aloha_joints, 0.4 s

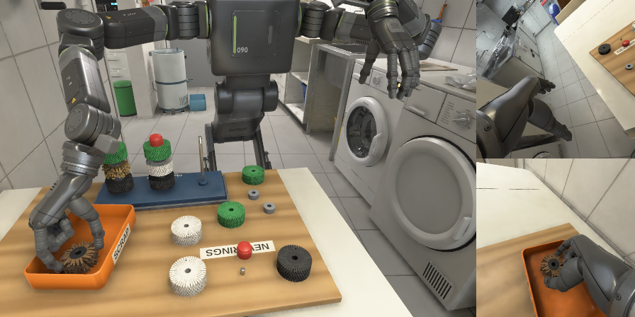R joints 91 52 -113 69 53 -43 105, 646 -452 43, 28 19 -94, 57 -82 0, 34, tips 15 13 124, 15 78 125, 6 45 63, -10 43 56, -22 41 51. L joints 82 47 -57 119 59 -99 60, 481 183 259, 0 0 -100, -100 0 0, 96, tips 15 12 123, 21 -106 124, 4 -106 125, -13 -107 122, -28 -104 102. Torso joints 251. Base. Camera 1025 -252 421, -85 18 -49, 20 98 1
[1.422, 0.816, -0.989, 2.080, 1.024, -1.729, 1.046, 1.00, 0.015, 0.012, 0.123, 0.021, -0.106, 0.124, 0.004, -0.106, 0.125, -0.013, -0.107, 0.122, -0.028, -0.104, 0.102, 1.590, 0.903, -1.978, 1.206, 0.928, -0.758, 1.838, 0.35, 0.015, 0.013, 0.124, 0.015, 0.078, 0.125, 0.006, 0.045, 0.063, -0.010, 0.043, 0.056, -0.022, 0.041, 0.051, 0.251, 0.000, 0.000, 0.000]

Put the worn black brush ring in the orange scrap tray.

[1.421, 0.816, -0.990, 2.079, 1.023, -1.728, 1.045, 1.00, 0.015, 0.012, 0.123, 0.021, -0.106, 0.124, 0.004, -0.106, 0.125, -0.013, -0.107, 0.122, -0.028, -0.104, 0.102, 1.592, 0.904, -1.978, 1.206, 0.930, -0.760, 1.835, 0.36, 0.016, 0.012, 0.124, 0.015, 0.079, 0.125, 0.006, 0.045, 0.063, -0.011, 0.042, 0.056, -0.021, 0.041, 0.052, 0.251, 0.000, 0.000, 0.000]
